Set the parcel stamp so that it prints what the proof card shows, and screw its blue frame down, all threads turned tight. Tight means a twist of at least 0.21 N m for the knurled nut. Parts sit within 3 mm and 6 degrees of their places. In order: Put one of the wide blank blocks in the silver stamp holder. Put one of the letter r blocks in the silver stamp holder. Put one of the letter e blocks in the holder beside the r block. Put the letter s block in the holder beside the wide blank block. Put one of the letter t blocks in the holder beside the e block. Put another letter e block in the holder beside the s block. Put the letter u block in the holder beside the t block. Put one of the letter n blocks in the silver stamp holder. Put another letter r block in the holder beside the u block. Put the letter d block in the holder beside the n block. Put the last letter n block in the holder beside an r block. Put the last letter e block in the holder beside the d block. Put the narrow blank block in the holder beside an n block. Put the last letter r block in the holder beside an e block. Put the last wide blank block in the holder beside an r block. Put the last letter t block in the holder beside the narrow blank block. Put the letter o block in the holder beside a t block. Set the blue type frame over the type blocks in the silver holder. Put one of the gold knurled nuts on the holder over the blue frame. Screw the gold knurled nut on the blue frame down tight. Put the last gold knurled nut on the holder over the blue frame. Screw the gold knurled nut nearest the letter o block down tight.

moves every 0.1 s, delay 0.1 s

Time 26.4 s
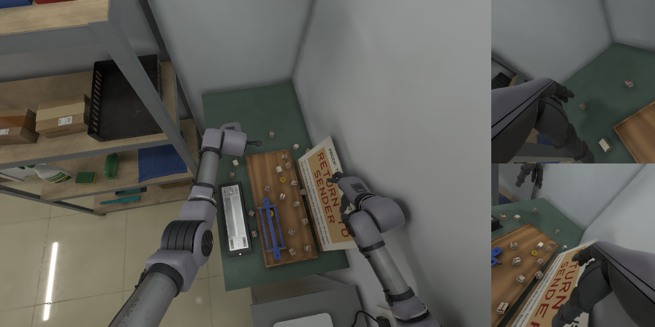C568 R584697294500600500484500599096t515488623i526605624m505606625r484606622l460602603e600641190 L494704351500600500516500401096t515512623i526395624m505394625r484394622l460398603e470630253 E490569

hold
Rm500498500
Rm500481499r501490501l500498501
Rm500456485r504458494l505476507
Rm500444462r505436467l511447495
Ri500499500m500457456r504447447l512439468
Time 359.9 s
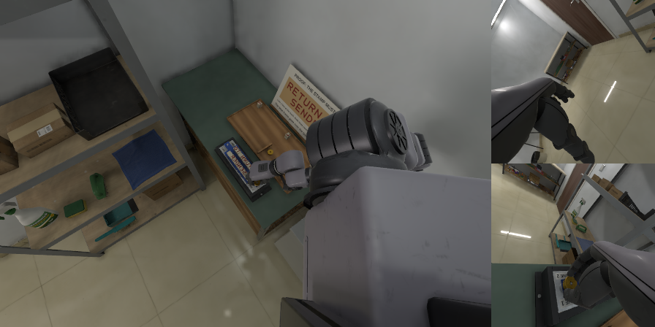C566 R513722328495600500400495504021t514527624i522563625m505563626r488542556l472539551e599622312 L465704169497594466596512526096t515512623i526395624m505394625r484394622l460398603e567641165 E417566

R502499499500489499500t500499500i500501500m500501500r500499500l500499500
R502498499500479499500r500499500l500499500
R501497499500472500500t500499500
R501497500500468500500t500499500i500501500m500500499
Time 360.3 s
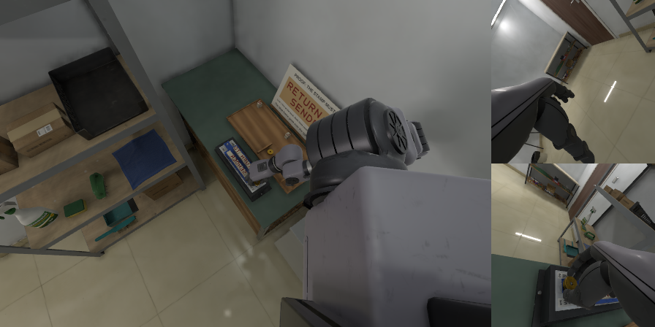C566 R514721328496600500403496477025t514526624i522565625m505566627r488542556l472539551e596618324 L465704169497594466596512526096t515512623i526395624m505394625r484394622l460398603e567641165 E417566

R501497500499466499500t500496500i500503500m500502499
R501497500499460499500m500503499
R500497501499452499500t500498500m500503500
R499497501499445500500i500501500r500500502l500500502
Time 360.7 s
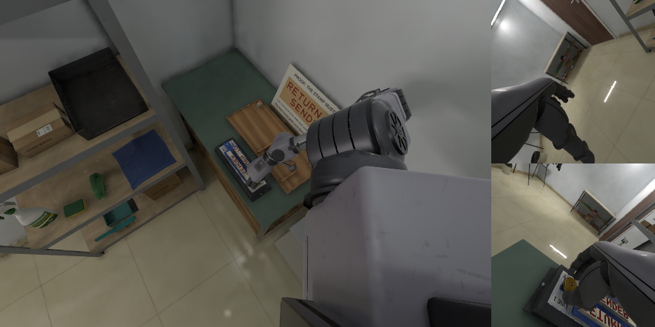C566 R514720328497600498433497426031t514523624i522568625m505568626r488542556l472539551e585614342 L466704169497594466596512526096t515512623i526395624m505394625r484394622l460398603e567641165 E417566

R499498501499444500500t501501500i500501500m500502500r500499505l500499505
R500500501499444499500i500501500r500499508
R500502501500444498500i500501500r500498506l500499505
R499503502501443499500i500501500r500499505l500499504
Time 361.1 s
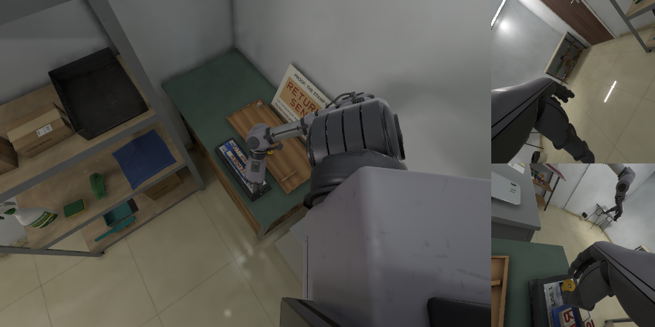C566 R514720328499600495500495400031t514523624i522569625m505570626r489540562l473538556e575622342 L466704169497594466596512526096t515512623i526395624m505394625r484394622l460398603e567641165 E417566

R499504502501445499500m500499500r500500503
R499504501501450498500t500503500i500497500m500496499l500500502
R498504500501460498500t500505500i500496500m500494499
R499503500501474498500t500502500i500496500m500495500
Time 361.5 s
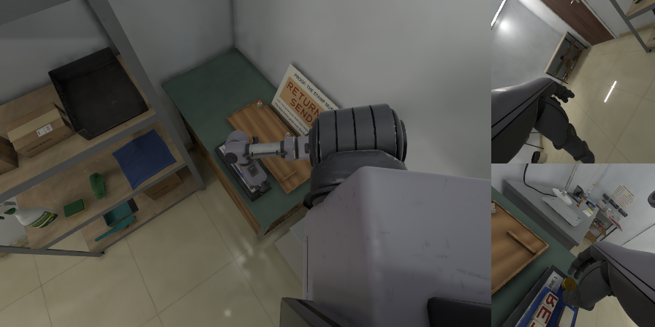C566 R514721328502600496569496428029t515524624i522568625m505568625r489540566l473537559e563639327 L465704169497594466596513526096t515512623i526395624m505394625r484394622l460398603e567641165 E417566

R500501500502488499500t500499500i500496500m500496500
R501501500502504499500i500496500m500496500
R501501500501518499500i500495500m500495500
R501501501500533500500i500498500m500495500
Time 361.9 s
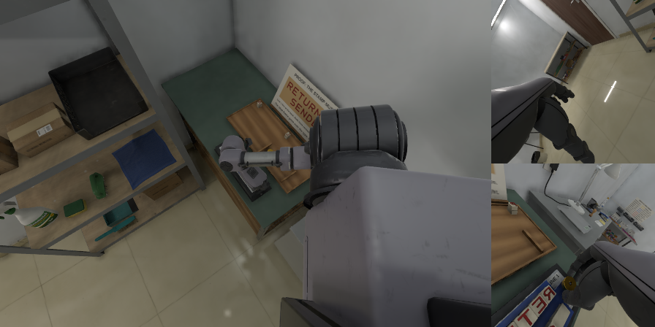C566 R514722328503600497576496435024t514524624i522563625m505563625r489540566l473538560e560643320 L465704168497594466596512526096t515512623i526395624m505394625r484394622l460398603e567641165 E417566

R501501501500547500500t501503500m500499500
R501501501500554500500t502509499i500496499m500498498r500500499l500500499
R501501500500556500500t503514497i500494498m500495497r500500497l500500497
R502501499499557500500t503514496i499493497m500492496
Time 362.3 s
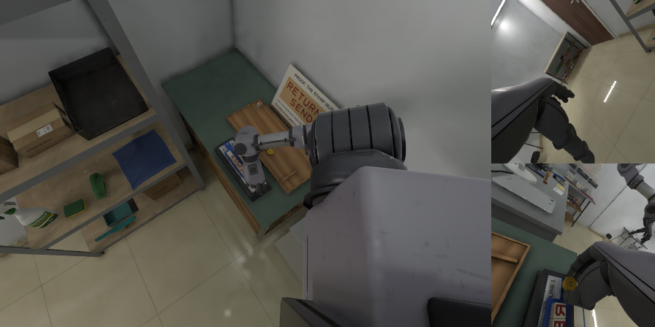C566 R514722328501600497508497400022t513526624i522563625m505563625r489540565l473538559e571628337 L465704169497594467596512526096t515512623i526395624m505394625r484394622l460398603e567641165 E417566

R501501499499559501500t503515497i499492498m500491497r500500497
R501500499500557501500r500500497l500500498
R502500499500556500500l500500498
R502501499500553500500r500500497l500500498
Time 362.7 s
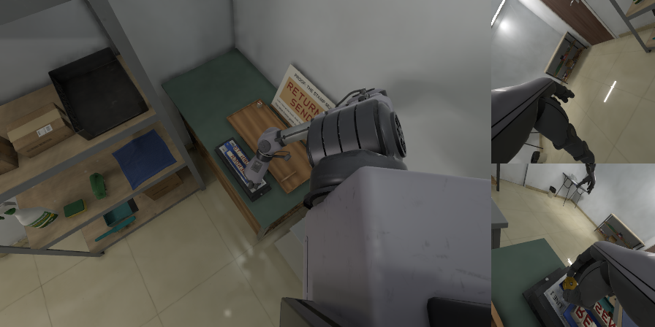C566 R513722328498600498431497428021t514527624i522562626m505562626r489540561l473538556e585616340 L465704169497594466596512526096t515512623i526395624m505394625r484394622l460398603e567641165 E417566

R502501499500544501500m500491496r500501497l500500498
R502501499500536501500
R502501499500534501500i499492497r500501498l500501498
R502501499500531501500
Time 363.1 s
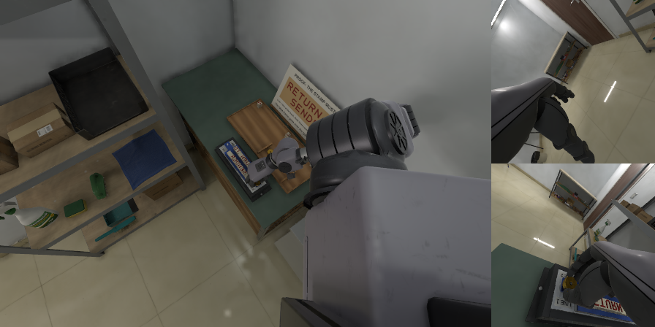C566 R513722328497600498404496471021t514527624i522562626m505563626r488541558l473538554e594617329 L465704169497594466596512526096t515512623i526395624m505394625r484394622l460398603e567641165 E417566

R502500498501528500500t502513496r500501498l500501498
R502500498501518500500
hold
R502500499500502501500m500489496r500501499l500501499
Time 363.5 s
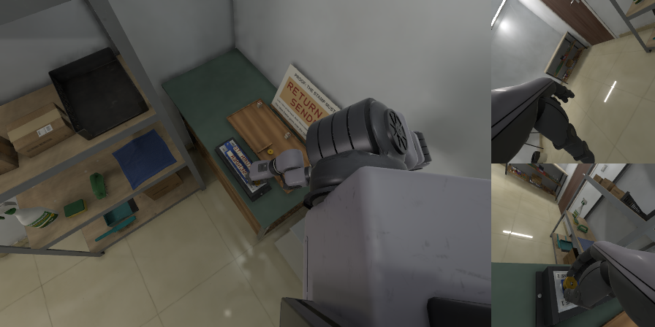C566 R513722328496600500400496503021t513527624i522563625m505563626r488542556l473539552e599622313 L465704169497594466596513526096t515512623i526395624m505394625r484394622l460398603e567641165 E417566

hold
hold
Rt503511497i499493498m500491496
R502500499500498499500t501505499i500497499m500496498
R502499499500489499500t500499500i500501500m500501500
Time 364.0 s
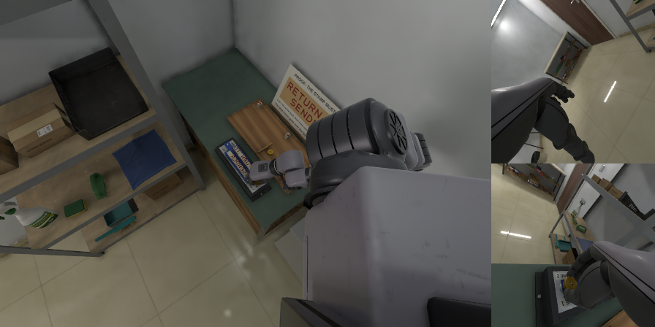C566 R513722328495600500400495503021t513527624i522563625m505563626r488543555l472540551e599622313 L465704169497594466596512526096t515512623i526395624m505394625r484394622l460398603e567641165 E417566

R502498499500479500500
R502497499500472500500t500499500
R501497500500468499500t500499500i500500499m500500499
R501497500500466499500t500497500i500502500m500501499
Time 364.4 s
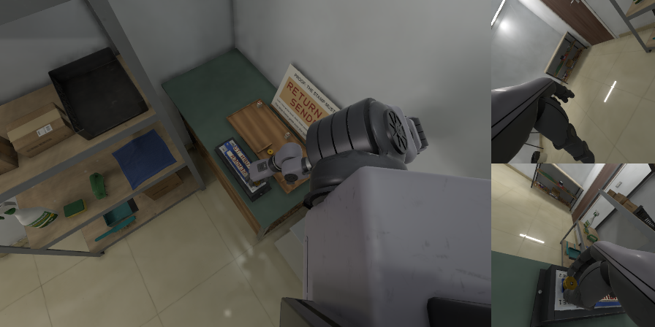C566 R514722328496600500403496477025t513526624i522565626m505566627r488543555l472540551e596618324 L465704169497594466596512526096t515512623i526395624m505394625r484394622l460398603e567641165 E417566

R501497500499461499500t500496500i500504500m500503499
R500497500499451500500t500497500m500504500
R499497502499445500500t500499500r500500501l500500501
R499498501499444499500t501501500i500502500m500502500r500498505l500499504
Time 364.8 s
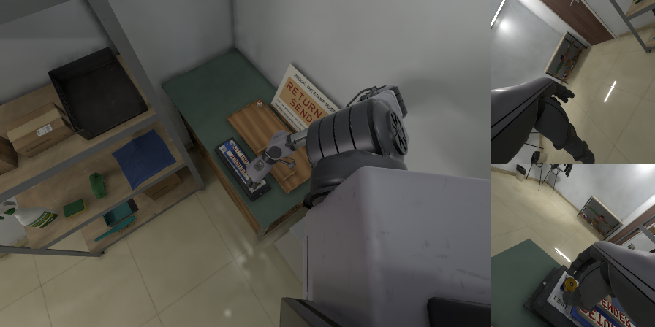C566 R514720328497600498433496426031t513523624i522568626m505568626r488543555l472540551e585614342 L465704169497594466596512526096t515512623i526395624m505394625r484394622l460398603e567641165 E417566

R500500501499444499500r500497506
R499502501500444499500r500497507l500499505
R499503502500443499500r500499506l500499504
R499504501501444499500t501500501m500499500l500499504
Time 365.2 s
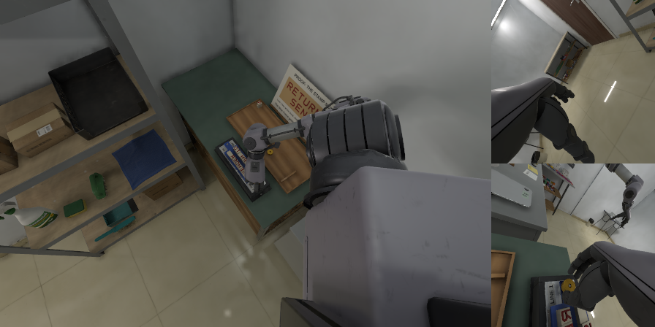C566 R514720328499600496510496401032t514524624i523570626m505570626r489540561l473539555e572626339 L465704169497594466596513526096t515512623i526395624m505394625r484394622l460398603e567641165 E417566

R499505501501449498500t501503501i500496500m500496500r500500503l500499503
R498504500501460498500t501504501i499494500m500494500
R498502500501473498500t500501500m500494500
R500502500i499494500m500494500
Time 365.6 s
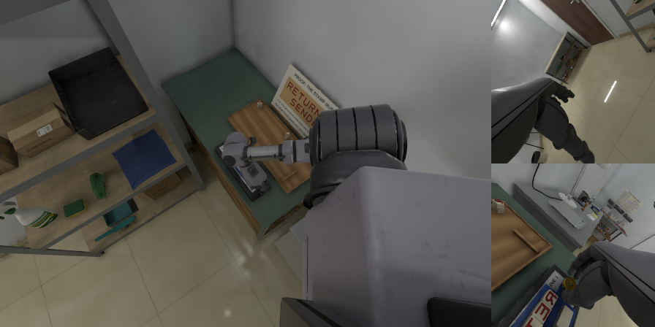C566 R514722328502600496574495433027t515525625i522567626m505567626r489540566l473537559e561642323 L465704169497594466596513526096t515512623i526395624m505394625r484394622l460398603e567641165 E417566

R501502500502504499500i499494500m500494500
R501502500501518500500t500502499i500498499m500499499
R501502500501533500500t501509498i500498498m500498498r500500499l500500499
R500502501501547500500t503515497i500496498m500496497r500500497l500500498
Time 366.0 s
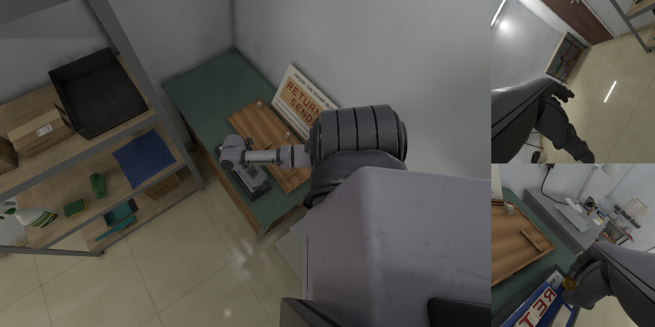C566 R514722328502600496569496427024t514524624i522563626m505563626r489540566l473537560e563639326 L465704169497594466596512526096t515512623i526395624m505394625r484394622l460398603e567641165 E417566

R501502500500555499500t504517496i499493498m500493497l500500497
R502501499499557500500r500500497
R502501499499558500500t504514497i499492498r500500497l500500498
R502501499499557500500l500500498
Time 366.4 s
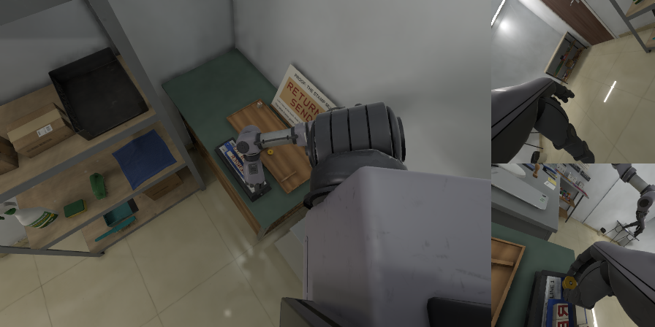C566 R514722328500600496498496400021t514527624i522563625m505563625r489540563l473537557e574624340 L465704169497594467596512526096t515512623i526395624m505394625r484394622l460398603e567641165 E417566

R502501499499559500500r500500497l500500498
R502501498500559500500
R503501498500552500500r500501497l500501498
R503501498500543501500
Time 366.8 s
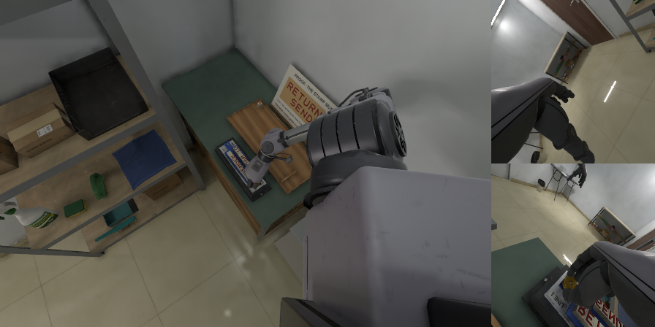C566 R513722328498600497430497428021t515527624i522563625m505563625r489540560l473537555e585616340 L465704169497594466596512526096t515512623i526395624m505394625r484394622l460398603e567641165 E417566

R502501498500536501500
R502501498500534501500m500492497r500501498l500501498
R502501498500531500500
R501501498500528500500
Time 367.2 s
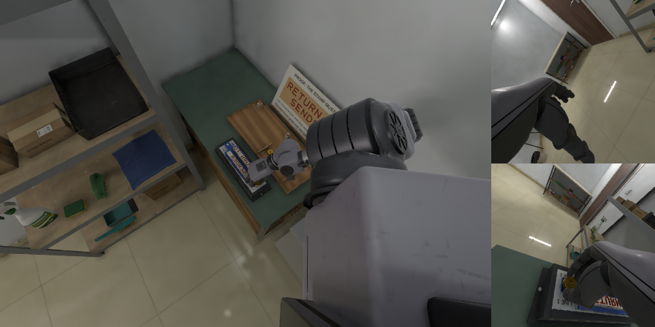C566 R513722328496600499403496477021t515528624i522564626m505563625r488541557l473539553e596619325 L465704169497594466596512526096t515512623i526395624m505394625r484394622l460398603e567641165 E417566

R501501497501518501500i499491497r500502499l500501499
R501501497501508501500
hold
hold
